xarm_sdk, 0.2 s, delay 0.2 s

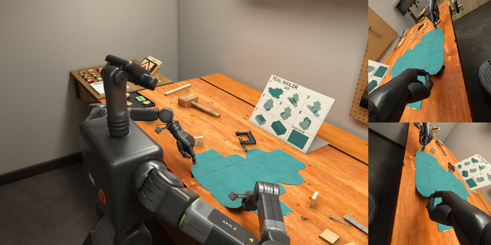R 399 -177 39, 1 1 -100, 51 86 1, 0, tips 32 78 95, 27 103 123, 6 40 64, -9 38 59, -22 37 55. L 403 277 38, 1 -1 -100, -49 87 -1, 0, tips 33 -78 94, 27 -101 125, 6 -40 64, -10 -38 58, -22 -38 54. Base. Camera -318 -867 934, 47 75 -46, 85 -53 0
right.set_servo_cartesian([399.5, -176.9, 38.8, 179.2, -0.1, 149.4])
right.set_gripper_position(0)
right.move_thumb(32.3, 78.2, 94.8)
right.move_index(27.3, 103.4, 123.1)
right.move_middle(5.6, 39.9, 64.1)
right.move_ring(-9.4, 37.8, 58.6)
right.move_little(-22.0, 37.4, 55.0)
left.set_servo_cartesian([403.1, 277.2, 38.5, -179.4, 0.4, -150.5])
left.set_gripper_position(0)
left.move_thumb(33.1, -78.1, 94.5)
left.move_index(27.3, -101.3, 124.6)
left.move_middle(5.5, -40.0, 63.7)
left.move_ring(-9.8, -38.0, 58.3)
left.move_little(-22.1, -37.6, 54.3)
base.move(0.0, 0.0, 0.0)

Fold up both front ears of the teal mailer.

right.set_servo_cartesian([398.9, -175.8, 52.9, 179.5, -0.2, 150.0])
right.move_thumb(32.2, 78.1, 94.8)
right.move_index(32.5, 117.8, 118.1)
right.move_middle(5.5, 40.0, 64.5)
right.move_ring(-9.4, 37.8, 58.5)
right.move_little(-21.7, 36.7, 55.6)
left.set_servo_cartesian([402.4, 275.9, 51.9, -179.3, 0.4, -150.8])
left.move_thumb(33.3, -78.9, 94.3)
left.move_index(32.5, -118.5, 117.1)
left.move_middle(5.5, -40.1, 63.6)
left.move_ring(-9.8, -37.3, 59.0)
left.move_little(-21.9, -37.4, 54.2)
base.move(0.0, 0.2, 0.0)
